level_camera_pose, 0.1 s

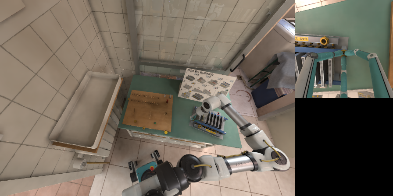R 399 915 323, 0 100 0, -63 0 78, 8, tips 0 -10 199, 8 5 199, -9 5 199. Base. Camera 992, 0 86 50, 100 0 0
R600729331500600500437500578008t500500500i500500500m500500500 B500500500

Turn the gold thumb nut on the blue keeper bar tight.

R600728331500600500432500573013t500501500i502506502m497500501
